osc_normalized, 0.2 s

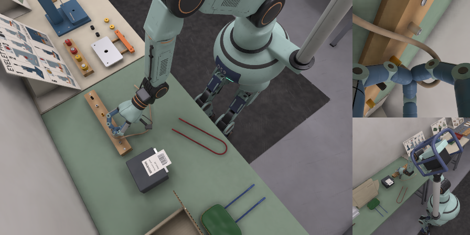R 617 -79 62, 87 -8 -49, 49 -4 87, 1, tips 0 -7 129, 9 3 132, -8 3 132. Base. Camera 602 326 856, -24 -33 -91, -76 65 -4

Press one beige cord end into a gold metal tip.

[-0.007, 0.002, -0.009, 0.000, 0.000, 0.000, 0.94, 0.000, 0.000, 0.000, 0.000, 0.000, 0.000, 0.000, 0.000, 0.000, 0.000, 0.000, 0.000]
